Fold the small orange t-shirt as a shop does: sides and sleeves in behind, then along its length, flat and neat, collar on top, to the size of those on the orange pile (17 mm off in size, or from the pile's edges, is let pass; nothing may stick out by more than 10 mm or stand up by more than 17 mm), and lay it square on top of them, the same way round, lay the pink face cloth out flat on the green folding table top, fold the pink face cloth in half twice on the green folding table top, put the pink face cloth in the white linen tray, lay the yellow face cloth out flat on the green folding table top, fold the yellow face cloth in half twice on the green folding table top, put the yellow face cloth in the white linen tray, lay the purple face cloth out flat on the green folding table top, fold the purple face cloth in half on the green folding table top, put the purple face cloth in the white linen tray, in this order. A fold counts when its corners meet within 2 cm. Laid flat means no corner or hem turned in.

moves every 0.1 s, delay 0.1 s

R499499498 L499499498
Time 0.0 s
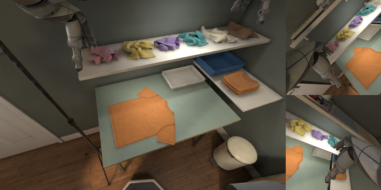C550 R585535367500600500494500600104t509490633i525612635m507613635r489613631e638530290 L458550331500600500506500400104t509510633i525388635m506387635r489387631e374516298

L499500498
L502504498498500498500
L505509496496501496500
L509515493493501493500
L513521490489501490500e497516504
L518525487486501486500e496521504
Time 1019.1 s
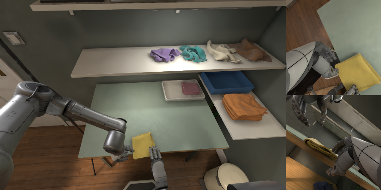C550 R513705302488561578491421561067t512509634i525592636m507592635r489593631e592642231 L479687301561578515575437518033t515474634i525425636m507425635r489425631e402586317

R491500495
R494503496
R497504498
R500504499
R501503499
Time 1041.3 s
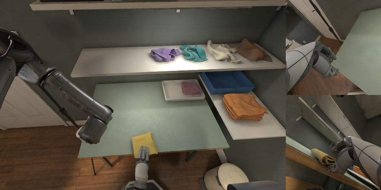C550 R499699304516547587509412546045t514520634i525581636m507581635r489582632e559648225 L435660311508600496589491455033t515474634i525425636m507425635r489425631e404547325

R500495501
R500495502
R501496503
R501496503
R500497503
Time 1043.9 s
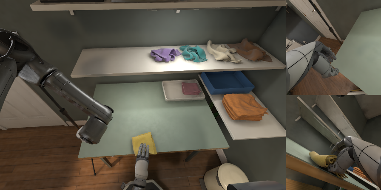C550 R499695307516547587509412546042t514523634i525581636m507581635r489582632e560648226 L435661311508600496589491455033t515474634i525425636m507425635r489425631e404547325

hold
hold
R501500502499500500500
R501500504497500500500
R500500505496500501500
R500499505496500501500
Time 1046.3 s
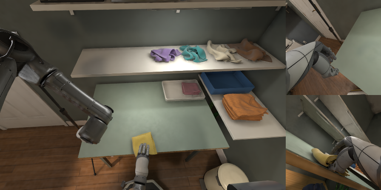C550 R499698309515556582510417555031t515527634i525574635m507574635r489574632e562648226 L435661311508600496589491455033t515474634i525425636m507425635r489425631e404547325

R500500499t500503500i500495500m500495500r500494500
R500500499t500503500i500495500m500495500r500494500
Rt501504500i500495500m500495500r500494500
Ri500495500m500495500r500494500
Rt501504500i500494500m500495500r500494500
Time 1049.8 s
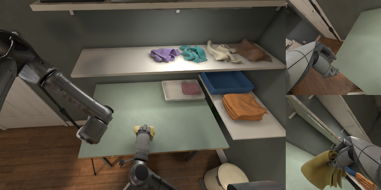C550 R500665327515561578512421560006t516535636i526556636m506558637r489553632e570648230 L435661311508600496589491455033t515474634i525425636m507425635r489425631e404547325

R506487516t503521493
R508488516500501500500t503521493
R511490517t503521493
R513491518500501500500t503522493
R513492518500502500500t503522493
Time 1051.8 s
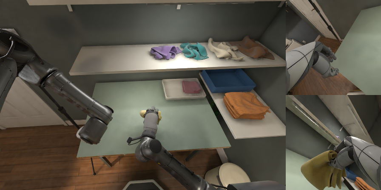C550 R511650345519561577514421559006t516535636i526557636m506558637r489553632e573647241 L435661310508600496589491455033t515474634i525425636m507425635r489425631e404547325

Rt503522493e498518504 L501516499e500517500
Rt503522493e498515504 L500514499e500515500
R500499499t503522493e498512504 L500511499e499511500
R500500499t503522493e499507503 L501507499
Rt503522493
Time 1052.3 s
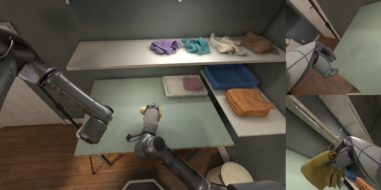C550 R511642345518561577514421559006t516535636i526557636m506558637r489553632e573647243 L435661310508600496589491455033t515474634i525425636m507425635r489425631e404547325

Rt503522493
Rt503522493
Rt503522493
Rt503522493
Rt503522493
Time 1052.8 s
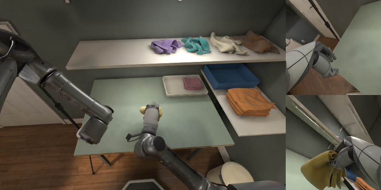C550 R511641345518561577514421559006t516535636i526557636m506558637r489553632e573647243 L435661311508600496589491455033t515474634i525425636m507425635r489425631e404547325

R503499501t503522493
R508499506t503522493
R513499511500501500500t503522493
R518500516t503522493
R521500518501501500500t503522493 L500499499
R521499519501501501500t503522493
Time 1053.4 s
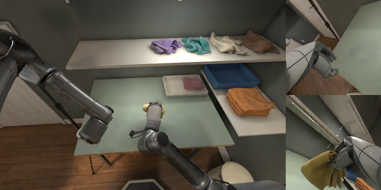C550 R515641349519561577515421559006t516535636i526557636m506558637r489553632e576647246 L435661311508600496589491455033t515474634i525425636m507425635r489425631e404547325

R520499520501502501500t503522493
R520499520t503522493
R520499520t503522493
R520499520501501499500t503522493
R519500520t503522493
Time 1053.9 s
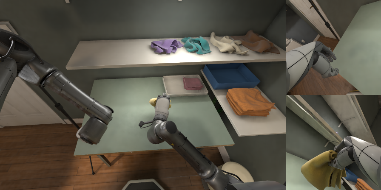C550 R527641362520560577516420558006t516535636i526557636m506558637r489553632e583644252 L435661310508600496589491455033t515474634i525425636m507425635r489425631e404547325

R519499521501501500500t503522493
R519499521t503522493
R518500521t503522493
R518499521501501500500t503522493
R517499521t503522493
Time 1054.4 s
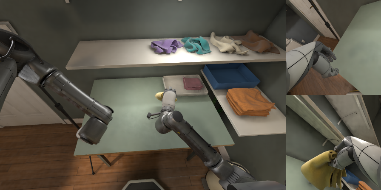C550 R537642374522559577517419557006t516535636i526557636m506558637r489553632e588641259 L435661310508600496589491455033t515474634i525425636m507425635r489425631e404547325

R517499522t503522493
R517499522t503522493
R517499522t503522493
R517499522501500499500t503522493
R516500522t503522493
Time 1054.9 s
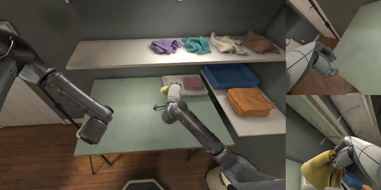C550 R547642387523559578517419556006t516535636i526557636m506558637r489553632e592637267 L435661310508600496589491455033t515474634i525425636m507425635r489425631e404547325

R517500523t503521493
R517499523t503521493
R515499523501500500500t503521493
R515499523t503522493
R515500523501500500500t503522494
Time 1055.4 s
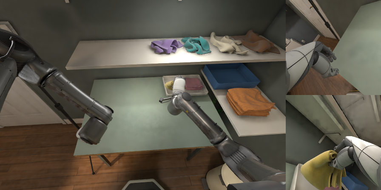C550 R555642399523558578516418555006t516535635i526557636m506558637r489553632e595633275 L435661310508600496589491455033t515474634i525425636m507425635r489425631e404547325

R514500524t503522494
R513500524501500500500t503522493
R512499524t503521493
R511500524501500500500t503521493
R510501525t503521493
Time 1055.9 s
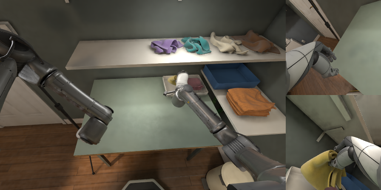C550 R563643413523556579516417554006t516535636i526557636m506558637r489553632e595629284 L435661310508600496589491455033t515474634i525425636m507425635r489425631e404547325

R508501527502500500500t503521493
R508502528502500499500t503521493
R507504528502500499500t503521493
R506505526t503521493
R505506523501500500500t503521493
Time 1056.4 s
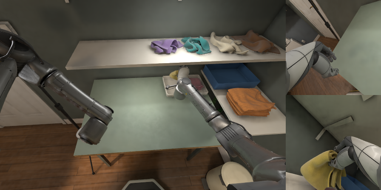C550 R569645431524554581515416551006t516535635i526557636m506558637r489553632e589624295 L435661310508600496589491455033t515474634i525425636m507425635r489425631e404547325

R504509520t503521493
R503515517t503521493
R502521511t503521493
R500525503t503521494
R499525495499501500500t503521494
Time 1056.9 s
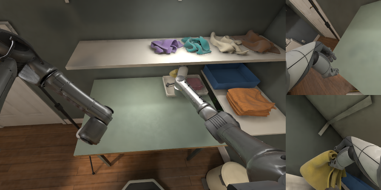C550 R571651441524553581515415551006t516535635i526557636m506558637r489553632e579619306 L435661310508600496589491455033t515474634i525425636m507425635r489425631e404547325

R499523487497501501500t503521493
R498520481496500501500t503521493
R498518477496500501500t503521493
R497515478496500501500t503521494
R496514481495500502500t503522494
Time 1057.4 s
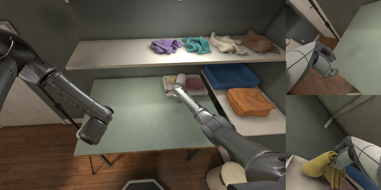C550 R571666435523558578517418555006t516535635i526557636m506558637r489553632e577623302 L435661310508600496589491455033t515474634i525425636m507425635r489425631e404547325

R496513486495500502500t503522494
R496510489496500501500t503522493
R497506493497500501500t503522493
R499502496t503522493
Rt503522493
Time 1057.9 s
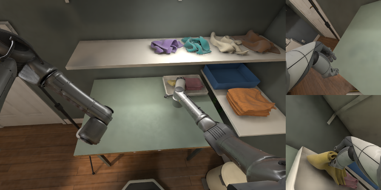C550 R569673428522564574519423561006t516535636i526557636m506558637r489553632e579627296 L435661310508600496589491455033t515474634i525425636m507425635r489425631e404547325

Rt503522493
Rt503522493
Rt503522493
Rt503522493
R499497498t503522493
Rt503522493
Rt503522493
Rt503522493
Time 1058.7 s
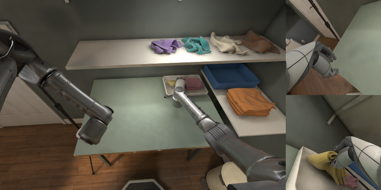C550 R569673428522564573519424562006t516535636i526557636m506558637r489553632e579627296 L435661310508600496589491455033t515474634i525425636m507425635r489425631e404547325

R500498499t503522493
Rt503522493
Rt503522493
R499500498t503522493
R499503497t503522493
R498504497t503522493
R497504497499500500500t503522493
R497505498t503522493e497496506
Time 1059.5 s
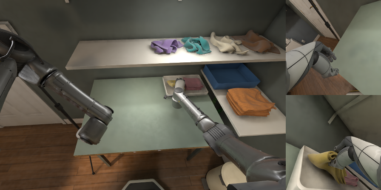C550 R568674427522564573519424562006t516535636i526557636m506558637r489553632e578627296 L435661310508600496589491455033t515474634i525425636m507425635r489425631e404547325

R498505498499500500500t503522493
R498505498498500500500t503522493
R496505498498500501500t503522493
R496504499498500501500t503522493
R497504499t503522493
